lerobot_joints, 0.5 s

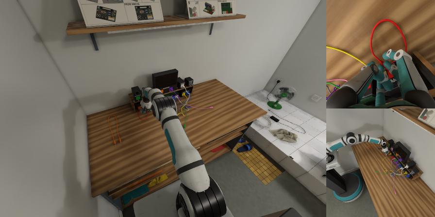R joints 4 68 50 2 48 -6, 836 -47 40, 23 1 -97, 97 2 23, 25, tips 0 28 99, 21 -7 146, 9 13 148, -11 14 148, -21 -7 147. Torso joints 683. Base. Camera 20 153 835, 67 -30 -68, -41 -91 0
{"j1.pos": 4.0, "j2.pos": 68.3, "j3.pos": 50.0, "j4.pos": 1.7, "j5.pos": 48.0, "j6.pos": -6.0, "grip.pos": 16, "thumb_x.pos": 0.0, "thumb_y.pos": 28.2, "thumb_z.pos": 98.9, "index_x.pos": 21.1, "index_y.pos": -7.2, "index_z.pos": 146.3, "middle_x.pos": 9.2, "middle_y.pos": 13.1, "middle_z.pos": 147.6, "ring_x.pos": -11.1, "ring_y.pos": 14.0, "ring_z.pos": 147.6, "little_x.pos": -21.0, "little_y.pos": -6.5, "little_z.pos": 147.1, "t1.pos": 683.0, "forward.pos": 0.0, "left.pos": 0.0, "turn_left.pos": 0.0}

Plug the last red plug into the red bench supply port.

{"j1.pos": 4.0, "j2.pos": 72.3, "j3.pos": 42.4, "j4.pos": 2.1, "j5.pos": 51.2, "j6.pos": -7.0, "grip.pos": 7, "thumb_x.pos": 0.0, "thumb_y.pos": 28.1, "thumb_z.pos": 99.8, "index_x.pos": 21.2, "index_y.pos": -7.3, "index_z.pos": 146.2, "middle_x.pos": -0.5, "middle_y.pos": 11.1, "middle_z.pos": 143.9, "ring_x.pos": -1.1, "ring_y.pos": 12.4, "ring_z.pos": 144.2, "little_x.pos": -20.5, "little_y.pos": -6.5, "little_z.pos": 147.1, "t1.pos": 683.0, "forward.pos": -0.1, "left.pos": 0.0, "turn_left.pos": 0.0}
